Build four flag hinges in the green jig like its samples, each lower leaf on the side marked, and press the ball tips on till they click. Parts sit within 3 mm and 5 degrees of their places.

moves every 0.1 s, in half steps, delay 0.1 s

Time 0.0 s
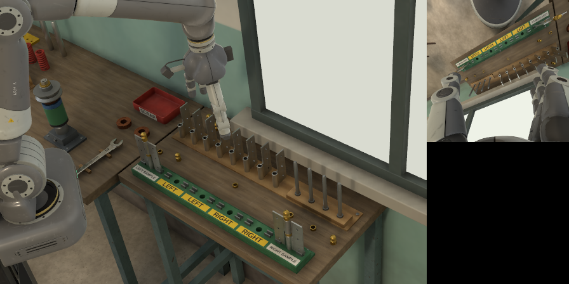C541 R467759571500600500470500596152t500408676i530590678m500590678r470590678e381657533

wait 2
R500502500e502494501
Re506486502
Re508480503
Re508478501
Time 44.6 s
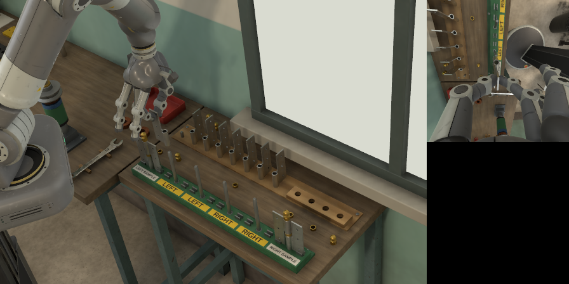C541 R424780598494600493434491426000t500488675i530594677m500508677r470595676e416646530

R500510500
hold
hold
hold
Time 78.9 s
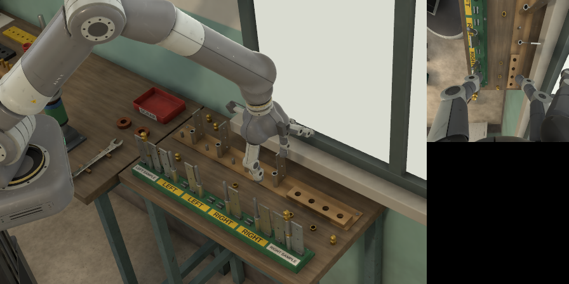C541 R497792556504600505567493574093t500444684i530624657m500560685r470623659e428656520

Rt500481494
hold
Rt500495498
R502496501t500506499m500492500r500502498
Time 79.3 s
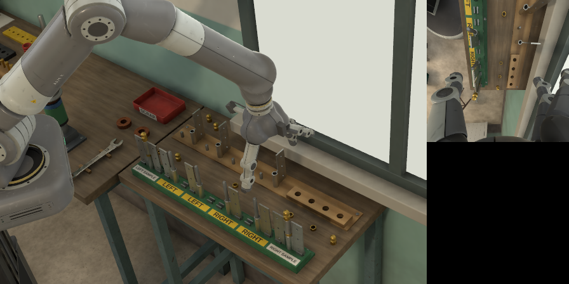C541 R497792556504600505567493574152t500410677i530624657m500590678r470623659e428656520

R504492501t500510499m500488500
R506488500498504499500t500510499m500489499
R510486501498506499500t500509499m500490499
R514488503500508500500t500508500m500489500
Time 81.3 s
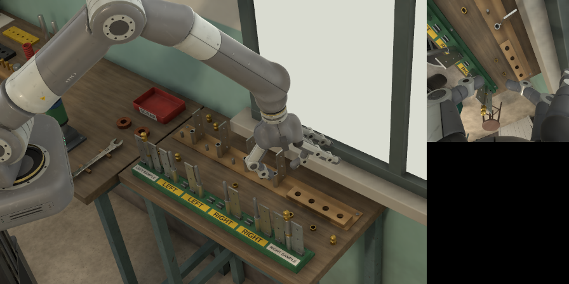C541 R505802558506600502597493522040t500461664i530624657m500525661r470622659e435664531

R502520501500524500500t500506499e507512515
R504520501498524499500t500505501e507512515
R503522499498524499500t500499501m500499500e509514516
R502522501500522500500t500504500r500504497e507512515
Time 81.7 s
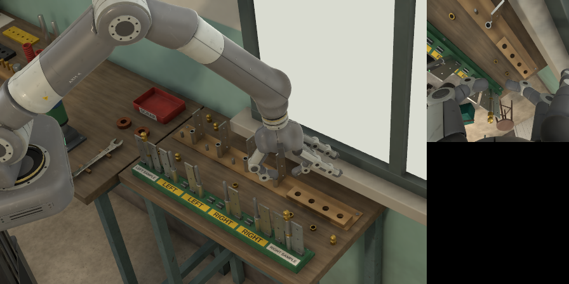C541 R506807558506600500600494503031t500470658i530624657m500525661r470622659e437667534

R502522501500522500500t500503500
R502522501500524500500r500502498
R500522500500524500500
R500520500501524498500
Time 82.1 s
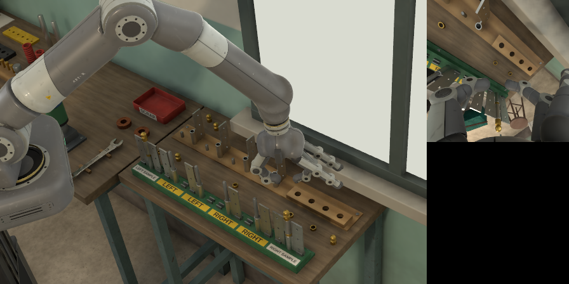C541 R506812558506600499599494485028t500473658i530624657m500524660r470625657e439670537

R501520498501522498500
R500522500500522500500
R502522501500524500500
R502522501500524500500
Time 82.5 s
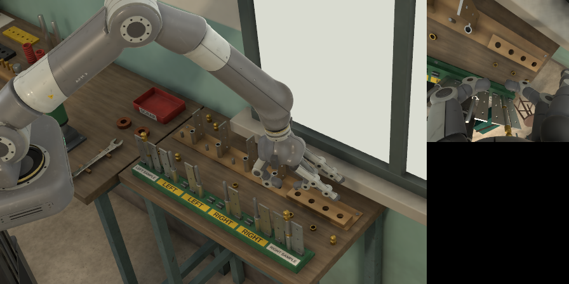C541 R506817557506600498594494467027t500473658i530624657m500524660r470625657e440673541

R500522500500524500500
R501520498500522500500
R500518500500522500500
R500520500500522500500
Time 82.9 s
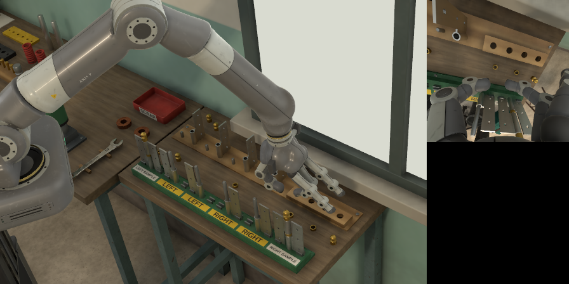C541 R507822558505600497586494450027t500473658i530624657m500524660r470625657e442677544

R500518500499518497500
R500516500499518497500
R498518499500518500500
R500518500500514500500
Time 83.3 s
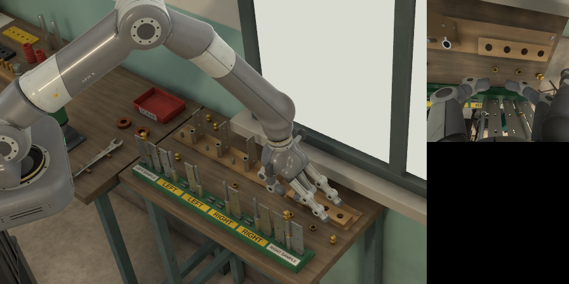C541 R507826558505600496577493437027t500473658i530624657m500524660r470625657e443680547

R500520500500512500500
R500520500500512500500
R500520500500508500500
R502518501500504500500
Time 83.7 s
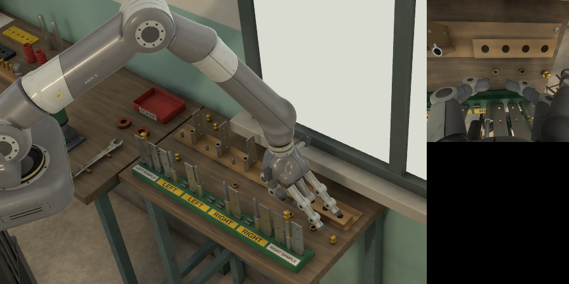C541 R506831557504600495570493429027t500473658i530624657m500524660r470625657e444683549

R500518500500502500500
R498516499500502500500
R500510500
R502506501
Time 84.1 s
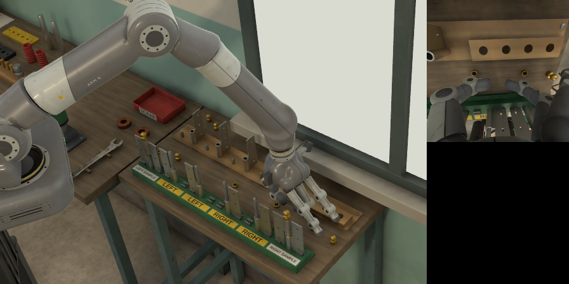C541 R506835557504600495568494427027t500473658i530624657m500524660r470625657e445687550

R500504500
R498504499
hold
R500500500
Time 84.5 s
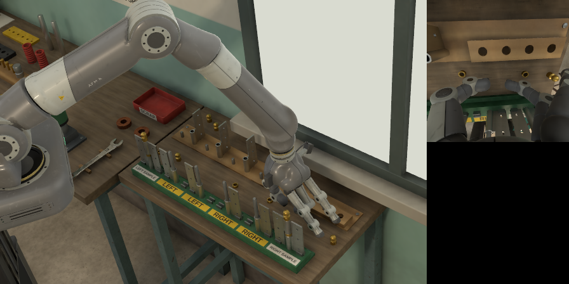C541 R507836558504600495568494427027t500473658i530624657m500524660r470625657e446687550

hold
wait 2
R507486492500492500500
R519474483500482500500
R531470471500468500500
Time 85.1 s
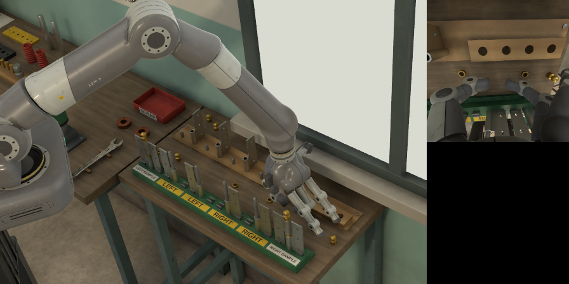C541 R507835557504600495570493429027t500473658i530624657m500524660r470625657e446687549

R541474461500456500500
R544484458502454501500
R543498460502456501500
R531516471500466500500
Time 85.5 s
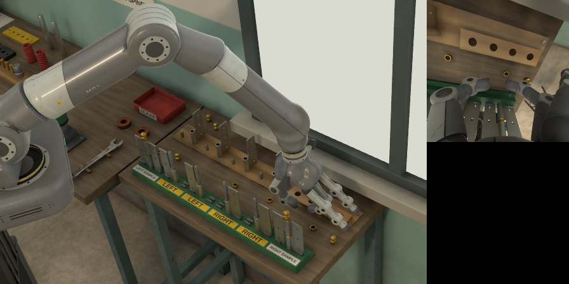C541 R516829549506600497588494453027t500473658i530624657m500524660r470625657e447686539

R518530485500478500500
R508530496501488498500
R501522498
R499510497
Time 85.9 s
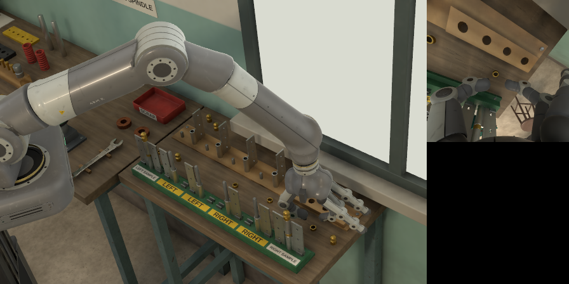C541 R520835545506600498596494471027t500473658i530624657m500524660r470625657e451693533

hold
hold
hold
hold
R499512502
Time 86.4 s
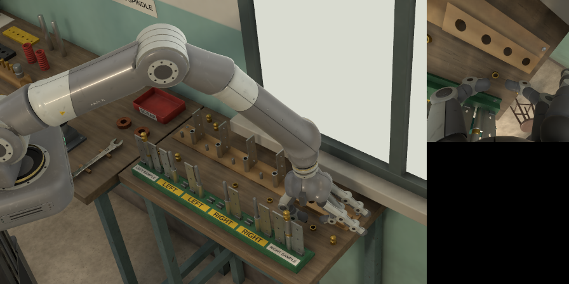C541 R520836545506600498595493471027t500473658i530624657m500524660r470625657e451693533

R499526502
R499530502
R500526500t500503500m500495500
R500520500t500504500
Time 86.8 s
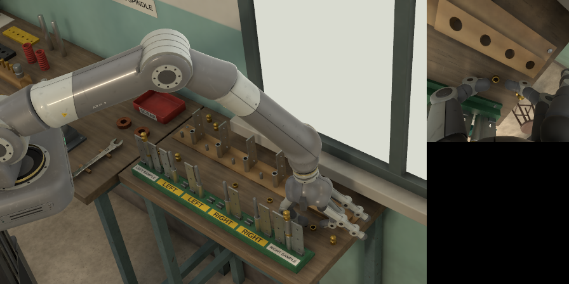C541 R520841545506600498596494471027t500473658i530624657m500524660r470625657e452697534

R500512500t500504500m500494500
R499506502t500504500m500494500
R499504502t500504500m500494500
Rm500494500
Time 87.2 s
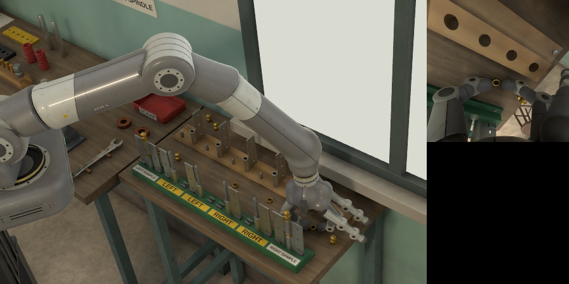C541 R520843545506600498595493471015t500478658i530624657m500516661r470625657e453699534

Rt500504500m500494500
Rt500500499m500498498
Rt500502498i500497503m500495496r500496503
R501500498i500494505r500493506
R498478499t500503499i500493506m500495498r500493506
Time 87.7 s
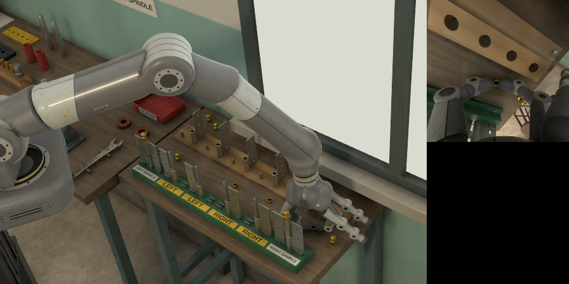C541 R520844545506600498595493471010t500479658i530624657m500513660r470624657e453700534

R498454499500498500500i500493506r500493505
R496426501500486500500t500504499i500493505m500496499r500493505
R487408500499474502500t500505498i500494504m500495498r500493505
R475402498499466502500i500495503m500493497r500493505e466416469
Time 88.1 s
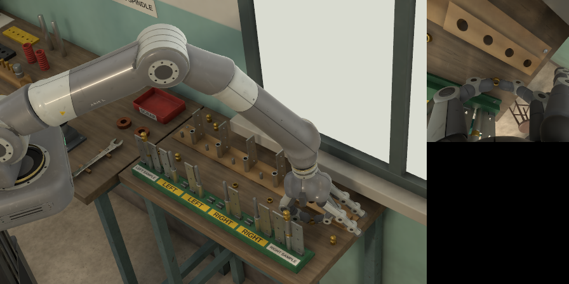C541 R520834545507600499597493476008t500480658i530616664m500511660r470615665e450691533

R463404498500460500500t500505497i500493504m500492496r500492505
R449412495500458500500t500506497i500492505m500491496r500493504
R434422496499460502500t500507497i500492505m500490495r500494504
R421436496499460502500i500493504r500493504
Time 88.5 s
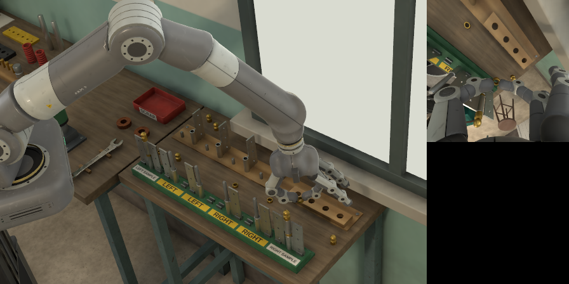C541 R512813545508600501600492505008t500480658i530607669m500512660r470606670e441672526

R415452496501462503500t500508496i500493504m500489494r500493503
R417470495501468503500i500493503r500495502
R427488496499474502500r500496502
R446504496499484502500
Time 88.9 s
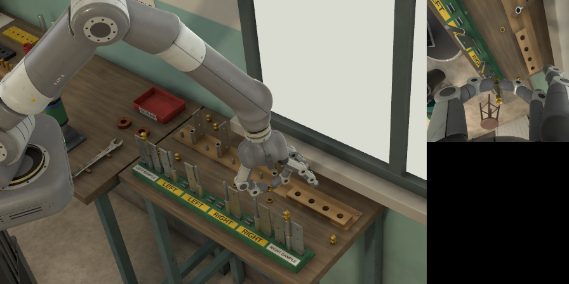C541 R494802544507600503594492532008t500481658i530599674m500512660r470598675e429657521

R468514500i500498501r500497501
R485520499
R496520499
R498512499499500502500
